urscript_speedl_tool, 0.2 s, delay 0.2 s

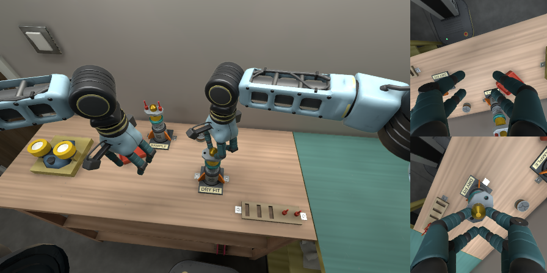R 41 456 310, 0 100 0, -48 0 88, 19, tips 18 -18 131, 19 17 131, -19 6 127, -19 -7 127. L -182 426 249, 0 100 0, -93 0 38, 46, tips 19 31 131, 19 -31 131, -19 -31 131, -19 31 131. Base. Camera 1482, 0 79 61, 100 0 0

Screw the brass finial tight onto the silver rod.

speedl(in_tool([0.009, -0.039, -0.001, 0.01, -0.02, 2.19]), a=5) # right
rq_move(246) # right
set_thumb([0.000, 0.000, 0.000]) # right
set_index([0.000, 0.000, 0.000]) # right
set_middle([0.000, 0.000, 0.000]) # right
set_ring([0.000, 0.000, 0.000]) # right
speedl(in_tool([0.000, 0.000, 0.000, 0.00, 0.00, 0.00]), a=5) # left
rq_move(151) # left
set_thumb([0.000, 0.000, 0.000]) # left
set_index([0.000, 0.000, 0.000]) # left
set_middle([0.000, 0.000, 0.000]) # left
set_ring([0.000, 0.000, 0.000]) # left
set_base([0.000, 0.000, 0.00])
